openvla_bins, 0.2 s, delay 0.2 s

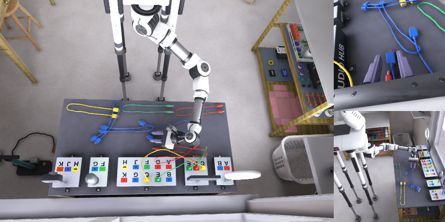R -72 139 1207, -88 3 48, 19 -89 41, 32. Base. Camera 1980, 10 -39 -92

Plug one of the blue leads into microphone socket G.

126 129 131 128 128 128 74 128 128 128
